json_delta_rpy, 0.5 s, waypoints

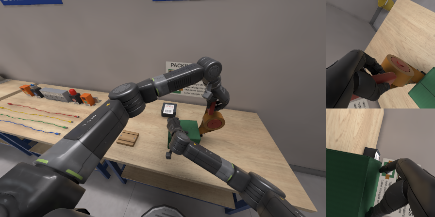R 524 27 144, 72 -41 -56, 53 85 6, 96, tips 16 -12 123, 23 97 127, 7 105 125, -10 40 66, -22 39 60. L 541 -122 309, 32 14 -94, 3 99 15, 16, tips 18 -31 124, 20 -63 126, 4 -60 124, -13 -52 118, -19 -25 88. Base. Head 13 40. Camera 76 19 656, 74 18 -64, 23 -97 0

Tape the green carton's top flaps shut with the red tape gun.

{"right": {"position": {"x": -0.6, "y": -2.5, "z": -5.9}, "rotation": {"roll": -0.3, "pitch": 0.5, "yaw": -0.6}, "grip": 0.86, "thumb": {"thumb_x": 4.9, "thumb_y": 1.4, "thumb_z": 0.2}, "index": {"index_x": 3.0, "index_y": -5.6, "index_z": 0.6}, "middle": {"middle_x": -0.1, "middle_y": 0.0, "middle_z": 0.0}, "ring": {"ring_x": -0.1, "ring_y": 0.7, "ring_z": 0.3}, "little": {"little_x": 0.7, "little_y": 0.3, "little_z": -0.5}}, "left": {"position": {"x": -0.4, "y": 2.2, "z": 38.8}, "rotation": {"roll": -2.5, "pitch": -0.3, "yaw": -0.2}, "grip": 0.02, "thumb": {"thumb_x": -2.8, "thumb_y": -37.7, "thumb_z": -18.5}, "index": {"index_x": 0.0, "index_y": 30.7, "index_z": -13.8}, "middle": {"middle_x": 0.3, "middle_y": 8.7, "middle_z": -2.8}, "ring": {"ring_x": 1.0, "ring_y": 2.5, "ring_z": -1.2}, "little": {"little_x": 3.2, "little_y": 0.0, "little_z": -1.2}}, "base": {"forward": 0.1, "left": 0.0, "turn_left": 0.0}, "head": {"pan": -0.1, "tilt": 0.0}}
